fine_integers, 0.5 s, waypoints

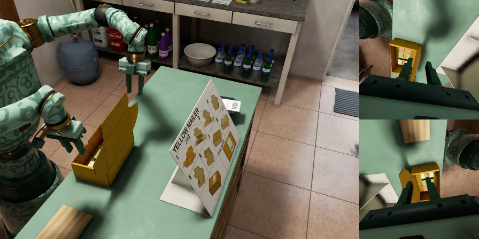R 531 -125 228, 6 17 -98, -99 -12 -8, 34. L 552 211 241, 4 -24 -97, 99 13 1, 34. Base. Camera 1102 -639 950, -30 70 -65, 92 40 1
53086,-12518,22773,-22343,19604,1031,3432,55204,21123,24093,19432,22077,-2370,3439,0,0,0

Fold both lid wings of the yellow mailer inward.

59245,-12272,23620,-22411,19542,2691,3432,55301,21215,24022,19434,22081,-2386,3439,-6,0,-3
